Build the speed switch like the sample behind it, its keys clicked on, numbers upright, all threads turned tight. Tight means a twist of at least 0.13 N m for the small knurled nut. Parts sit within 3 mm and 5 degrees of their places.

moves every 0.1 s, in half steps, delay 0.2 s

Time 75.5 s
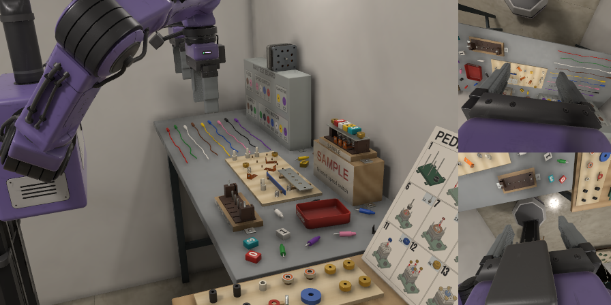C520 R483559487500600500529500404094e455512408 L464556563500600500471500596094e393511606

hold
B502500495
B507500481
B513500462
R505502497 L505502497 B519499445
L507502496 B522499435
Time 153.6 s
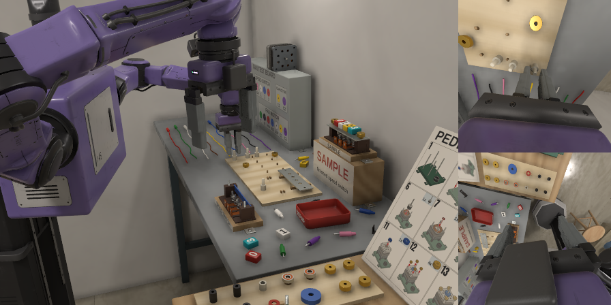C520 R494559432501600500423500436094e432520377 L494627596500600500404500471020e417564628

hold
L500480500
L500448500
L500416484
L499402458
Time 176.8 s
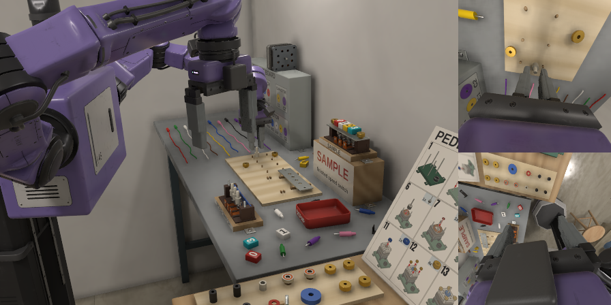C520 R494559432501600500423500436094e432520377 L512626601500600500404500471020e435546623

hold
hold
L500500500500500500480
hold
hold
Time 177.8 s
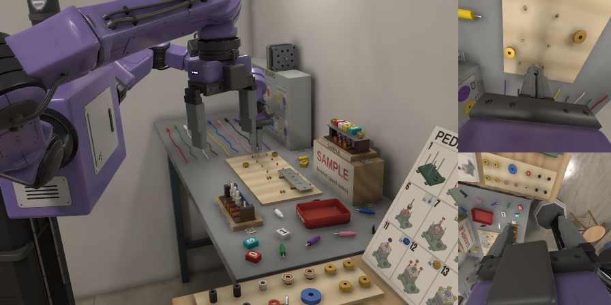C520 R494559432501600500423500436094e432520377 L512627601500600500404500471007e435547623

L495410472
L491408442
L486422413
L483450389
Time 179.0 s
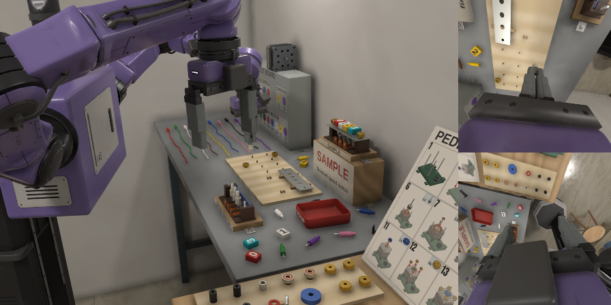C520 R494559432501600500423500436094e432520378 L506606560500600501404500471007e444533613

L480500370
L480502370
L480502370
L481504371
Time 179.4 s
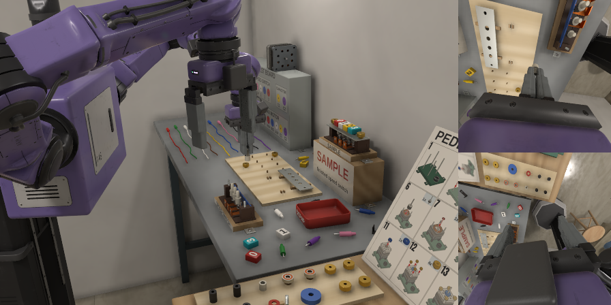C520 R494559432501600500423500436094e432520378 L503606538500600501404500471007e455528602

L481506371
L482520377
L484534390
L491546427
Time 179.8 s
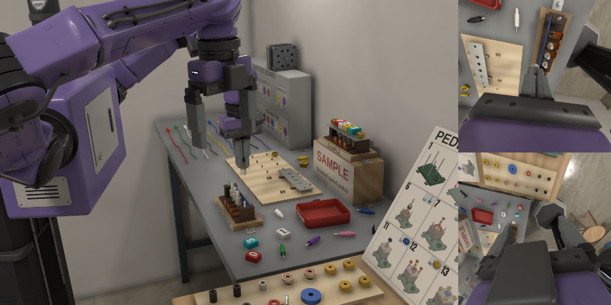C520 R494559432501600500423500436094e432520378 L500607518500600501404500471007e465526587

L495550464
L500536492
hold
hold
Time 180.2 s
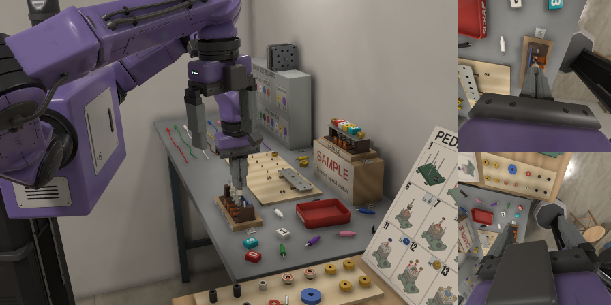C520 R494559432501600500423500436094e432520377 L498612501500600501404500471007e472529575

hold
hold
hold
hold
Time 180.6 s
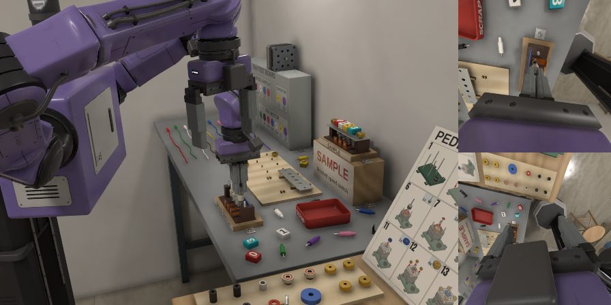C520 R494559432501600500423500436094e432520377 L498616501500600500404500471007e473530575

L500500500
hold
hold
L500504500
L500508500
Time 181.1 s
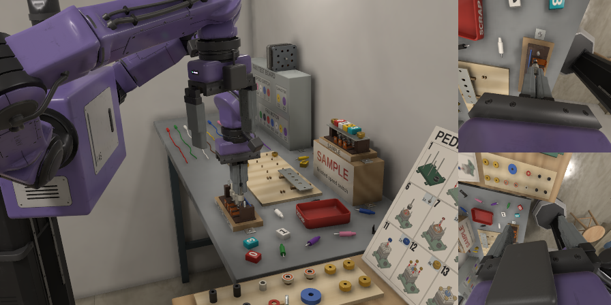C520 R494559432501600500423500436094e432520377 L498616501500600500404500471007e473530575

L500512500
L500516500
L500520500
L500524500
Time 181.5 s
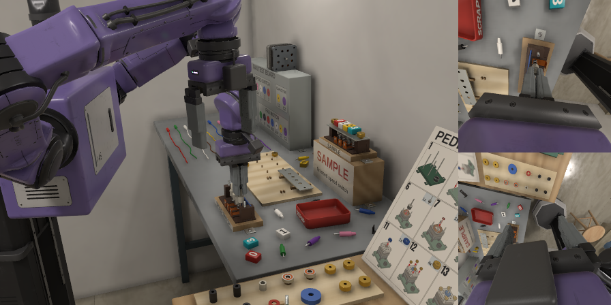C520 R494559432501600500423500436094e432520377 L498617501500600500404500471007e473531575

L500518500
hold
hold
hold
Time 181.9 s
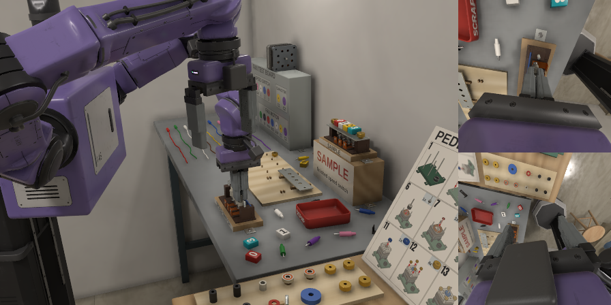C520 R494559432501600500423500436094e432520377 L498621501500600500404500471007e474533574

L500502500500500500510
hold
hold
hold
L498490499
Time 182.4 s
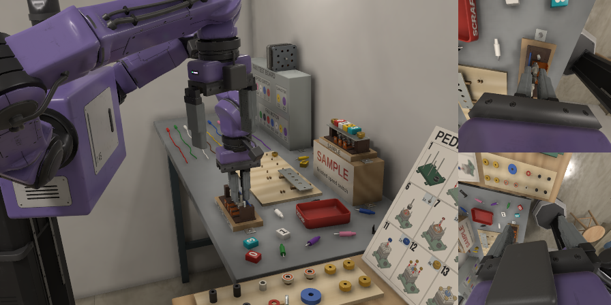C520 R494559432501600500423500436094e432520377 L498621501500600500404500471017e474533574

L498474499
L512458516
L538452544
L565458574
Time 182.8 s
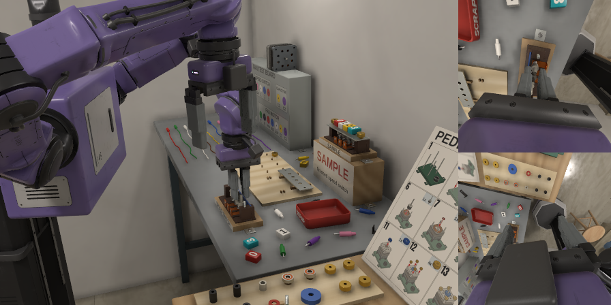C520 R494559432501600500423500436094e432520377 L498619500500600500404500471017e474532574

L580472594
L588486603
L591496606
L591500606
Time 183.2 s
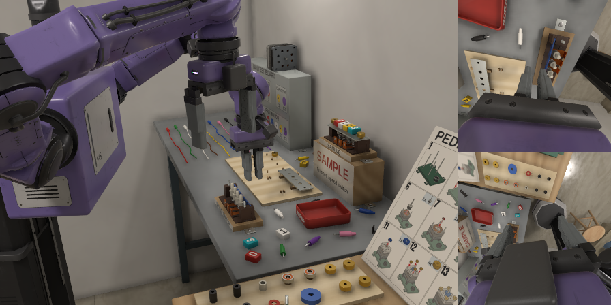C520 R494559432501600500423500436094e432520377 L508612513500600499404500471017e470530582

L591504606
L589512605
L587526600
L572542586
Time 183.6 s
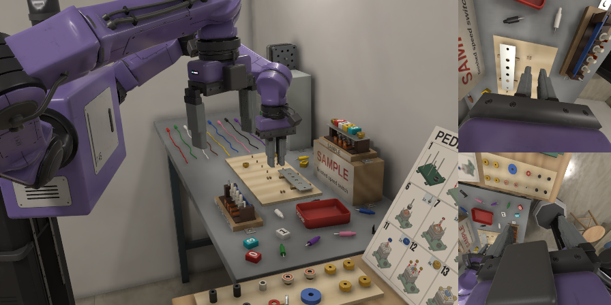C520 R494559432501600500423500436094e432520377 L524612532500600499404500471017e468533589

L550554559
L526550532
L511532511
hold
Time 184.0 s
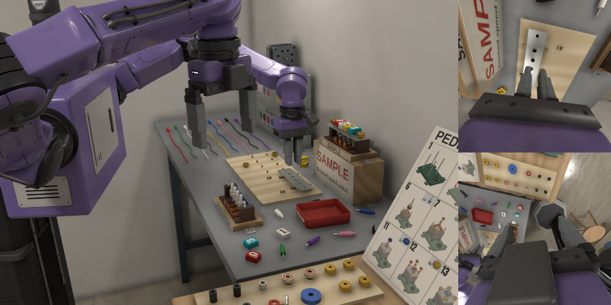C520 R494559432501600500423500436094e432520377 L536619546500600499404499471017e469538591

hold
hold
hold
L500500500
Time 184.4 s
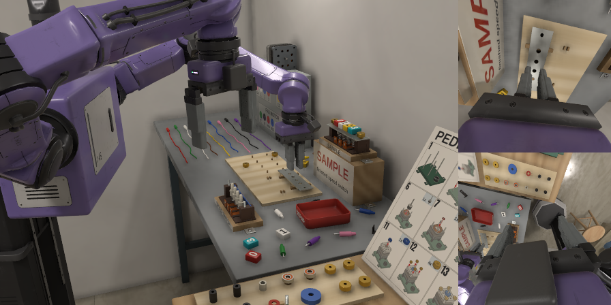C520 R493559432501600500423500436094e432520377 L537622546500600500404500471017e470540591

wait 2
L499520498500502500535
L499538498
L499550498
L501544498
L500528500
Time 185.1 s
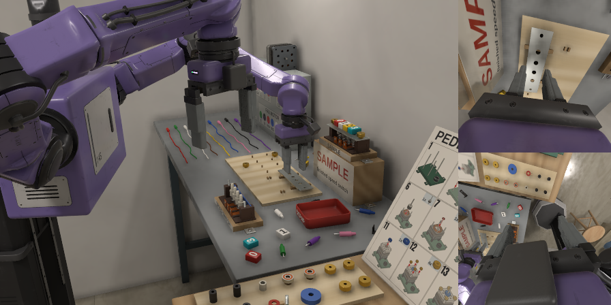C520 R493559432501600500423500436094e432520377 L536625546500600500404500472049e471542590

hold
hold
hold
hold
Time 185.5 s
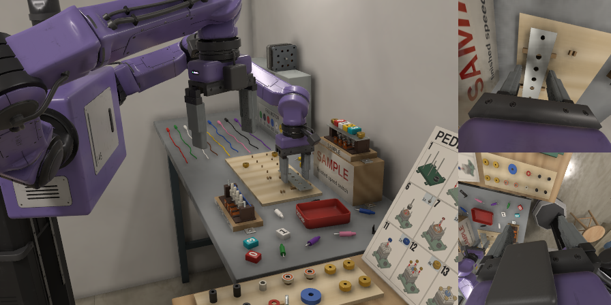C520 R494559432501600500423500436094e432520377 L537631546500600500404500472052e472544590

L500500500500500500478
hold
hold
hold
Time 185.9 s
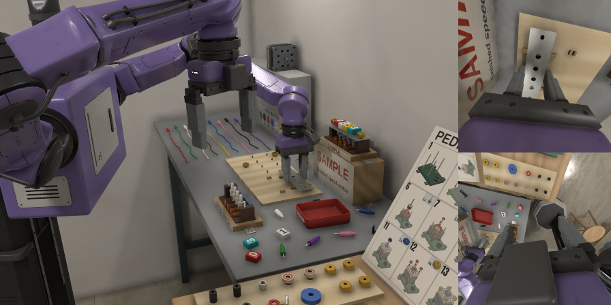C520 R494559432501600500423500436094e432520377 L536631546500600500404500472039e472544590

L500498500
L500486500
L499468498
L491438489
L477414479
L453412458
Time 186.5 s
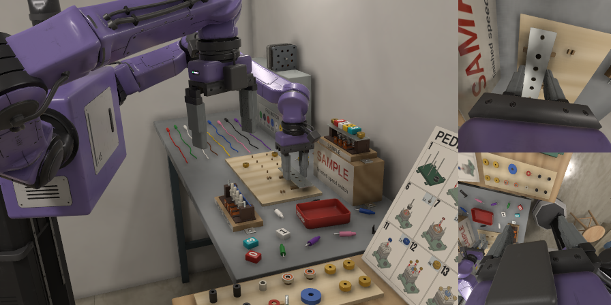C520 R494559432501600500423500436094e432520377 L536628546500600500404500472040e471543590

L431426440
L413454422
L407474415
L402490411
